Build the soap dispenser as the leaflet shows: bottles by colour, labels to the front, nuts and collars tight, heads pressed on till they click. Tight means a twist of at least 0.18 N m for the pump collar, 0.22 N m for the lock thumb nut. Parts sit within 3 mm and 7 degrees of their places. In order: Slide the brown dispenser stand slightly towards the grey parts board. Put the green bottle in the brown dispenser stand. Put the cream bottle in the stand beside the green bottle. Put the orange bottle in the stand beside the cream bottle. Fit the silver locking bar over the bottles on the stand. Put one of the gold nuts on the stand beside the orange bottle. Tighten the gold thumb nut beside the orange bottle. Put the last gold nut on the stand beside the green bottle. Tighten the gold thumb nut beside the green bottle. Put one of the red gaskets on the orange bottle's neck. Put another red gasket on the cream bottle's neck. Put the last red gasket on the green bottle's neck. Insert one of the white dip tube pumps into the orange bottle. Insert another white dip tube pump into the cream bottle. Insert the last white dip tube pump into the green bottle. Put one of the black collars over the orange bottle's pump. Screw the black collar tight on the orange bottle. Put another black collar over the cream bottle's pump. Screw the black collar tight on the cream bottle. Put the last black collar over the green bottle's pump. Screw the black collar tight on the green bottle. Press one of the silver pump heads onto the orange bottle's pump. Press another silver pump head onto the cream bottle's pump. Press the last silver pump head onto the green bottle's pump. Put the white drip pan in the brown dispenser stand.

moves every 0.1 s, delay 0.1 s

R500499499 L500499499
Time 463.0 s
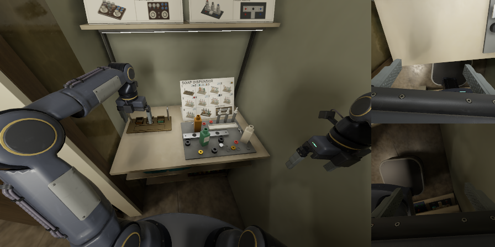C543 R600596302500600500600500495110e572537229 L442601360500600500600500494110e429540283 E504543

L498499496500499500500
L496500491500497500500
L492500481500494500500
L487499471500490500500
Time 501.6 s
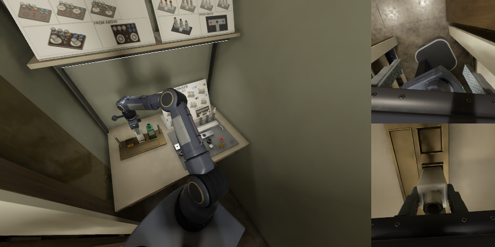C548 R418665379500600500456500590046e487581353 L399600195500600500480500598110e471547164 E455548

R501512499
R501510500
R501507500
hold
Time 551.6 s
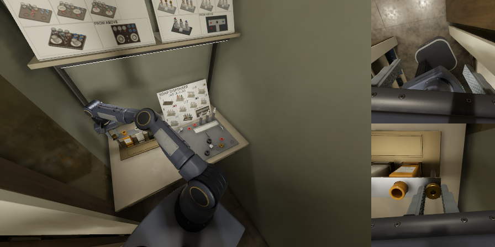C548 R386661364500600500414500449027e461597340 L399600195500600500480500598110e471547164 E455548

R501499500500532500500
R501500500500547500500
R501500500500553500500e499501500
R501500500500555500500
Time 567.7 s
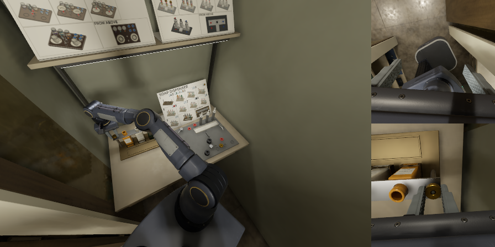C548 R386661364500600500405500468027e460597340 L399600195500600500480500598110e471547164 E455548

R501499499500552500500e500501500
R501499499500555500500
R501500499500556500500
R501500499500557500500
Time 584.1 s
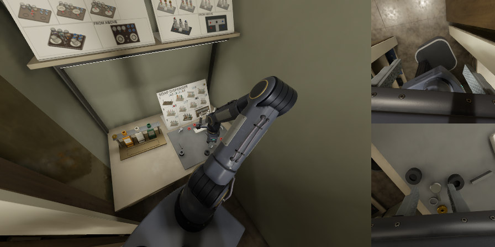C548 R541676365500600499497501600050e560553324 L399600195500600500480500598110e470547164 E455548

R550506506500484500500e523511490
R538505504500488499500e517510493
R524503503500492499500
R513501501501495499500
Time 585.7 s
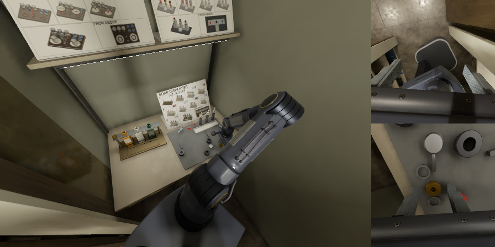C548 R562689369500600500474500596050e574566325 L399600195500600500480500598110e470547164 E455548

hold
hold
R500499499500500500460
R500499499500500500460
R500499500500500500460
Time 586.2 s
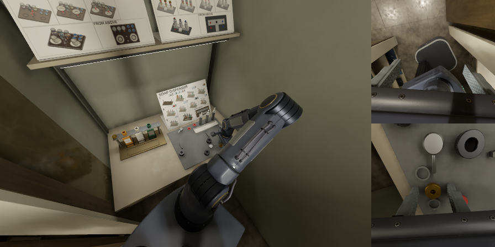C548 R562691369500600500474500596046e574568326 L399600195500600500480500598110e470547164 E455548

R499499500500500500460
R499499500500500500468
hold
hold
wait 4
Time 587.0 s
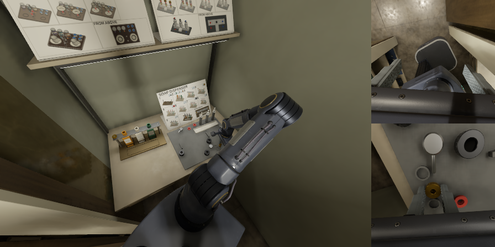C548 R562690369500600500474500596027e574567326 L399600195500600500480500598110e470547164 E455548

hold
R499500500
R498500500
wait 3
R499494499
R498489500
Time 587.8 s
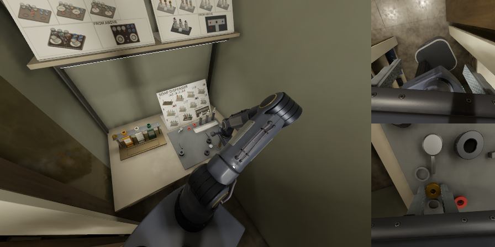C548 R561690369500600500474500596027e574567326 L399600195500600500480500598110e470547164 E455548

R491484502500497500500
R482482504500492500500
R469480507500486500500
R457479510500482500500
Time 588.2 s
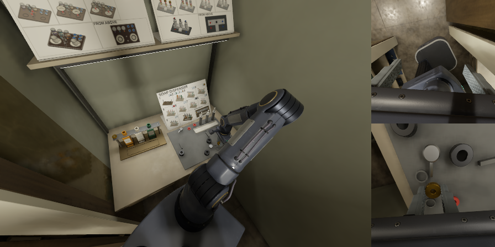C548 R556684370500600500467500594027e572564325 L399600195500600500480500598110e470547164 E455548

R450480511500479500500e487495509
R448481512500477500500
R446481513500476500500
R445481513500476500500
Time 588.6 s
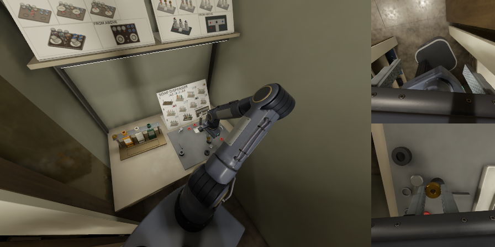C548 R536676374500600500440500580027e566561328 L399600195500600500480500598110e470547164 E455548

R445482513500477501500
R446482513500477501500
R447482513500477500500e486511521
R446482512500477500500
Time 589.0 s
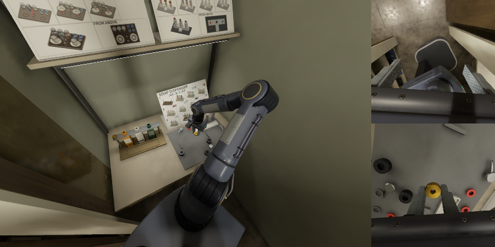C548 R514669380500600500417500556027e560562336 L399600195500600500480500598110e470547164 E455548

R447483512500477501500
R445482513500476501500
R446482513500477500500
R445481512500477500500
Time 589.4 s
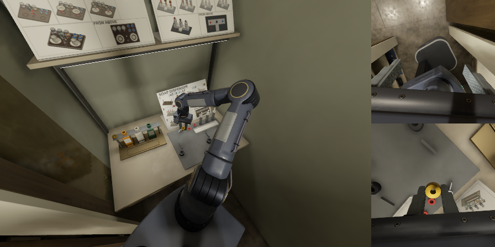C548 R489661385500600499402500522027e549569348 L399600195500600500480500598110e470547164 E455548

R446482512500477500500
R446482512501477501500e466518522
R446482513501477501500e463519521
R448482512500477501500
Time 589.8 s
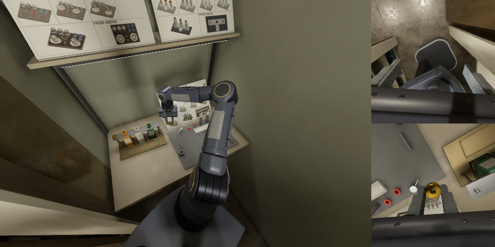C548 R469654389500600499400500493027e538574354 L399600195500600500480500598110e470547164 E455548

R455485510500480500500
R462487508501483500500
R474491506501488500500
R484494503501493501500
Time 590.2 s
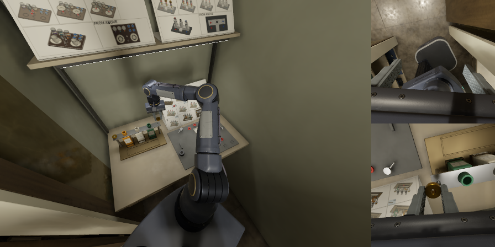C548 R452649393501600499406500466027e523580360 L399600195500600500480500598110e471547164 E455548

R493497501500497501500
hold
R501499499
hold
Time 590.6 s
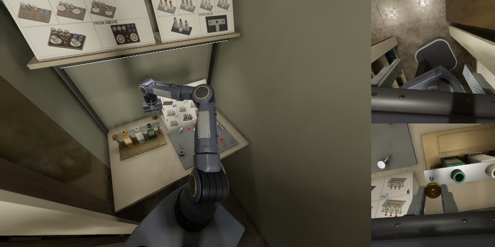C548 R449648394500600499407500462027e519581360 L399600195500600500480500598110e470547164 E455548

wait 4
R502499499
hold
hold
hold
R501502499500500499500
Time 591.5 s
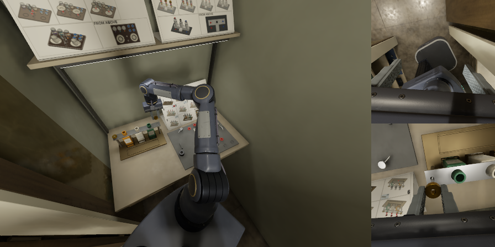C548 R449648394500600499407500462027e519581360 L399600195500600500480500598110e470547164 E455548

R501506499499500499500
R501514500498500499500
R501519500498500499500
R501518500
